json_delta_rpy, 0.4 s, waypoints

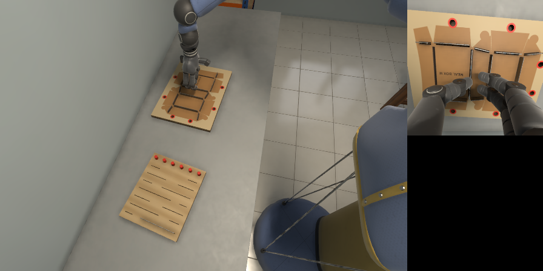R 748 -488 76, 1 0 -100, 9 100 0, 10, tips 0 -17 177, 15 16 178, -15 15 178. Base. Camera 495 257 904, 14 -48 -86, -97 -22 -4

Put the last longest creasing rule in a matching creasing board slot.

{"arm": {"position": {"x": -4.4, "y": 150.9, "z": 13.7}, "rotation": {"roll": 0.0, "pitch": 0.0, "yaw": -0.9}, "thumb": {"thumb_x": 0.0, "thumb_y": 0.1, "thumb_z": -0.1}, "index": {"index_x": 0.0, "index_y": 0.2, "index_z": 0.0}, "middle": {"middle_x": 0.0, "middle_y": 0.2, "middle_z": 0.0}}}
